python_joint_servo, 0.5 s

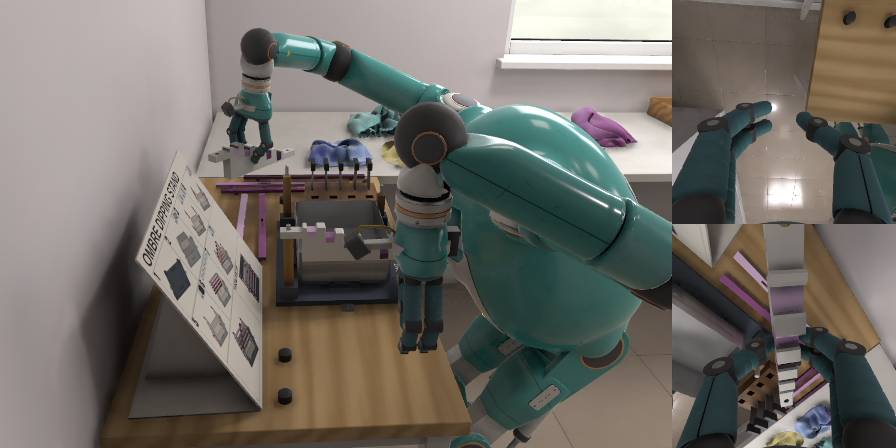R joints 129 63 -72 90 -82 103 -82, 562 -173 201, 12 -9 -99, 75 -65 15, 17, tips 0 -17 145, 12 17 146, -12 17 146. L joints 135 126 -80 107 -71 114 -75, 334 512 226, 0 0 -100, 2 -100 0, 26, tips 0 22 145, 12 -21 147, -12 -21 146. Torso joints 355. Base. Camera 475 1084 648, -8 -89 -44, -100 7 3
right.servo_j([2.256, 1.092, -1.265, 1.579, -1.426, 1.802, -1.429])
right.gripper.move(0.017)
right.move_thumb(0.000, -0.017, 0.145)
right.move_index(0.012, 0.017, 0.146)
right.move_middle(-0.012, 0.017, 0.146)
left.servo_j([2.354, 2.191, -1.388, 1.863, -1.243, 1.991, -1.313])
left.gripper.move(0.026)
left.move_thumb(0.000, 0.022, 0.145)
left.move_index(0.012, -0.021, 0.147)
left.move_middle(-0.012, -0.021, 0.146)
torso.move(0.355)
base.move(0.000, 0.000, 0.000)

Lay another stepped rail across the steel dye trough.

right.servo_j([2.472, 1.271, -1.421, 1.956, -1.153, 1.829, -0.601])
right.gripper.move(0.002)
right.move_thumb(0.000, 0.002, 0.137)
right.move_index(0.012, 0.003, 0.141)
right.move_middle(-0.012, 0.003, 0.141)
left.servo_j([2.353, 2.191, -1.390, 1.864, -1.244, 1.989, -1.314])
left.gripper.move(0.027)
left.move_middle(-0.012, -0.020, 0.146)
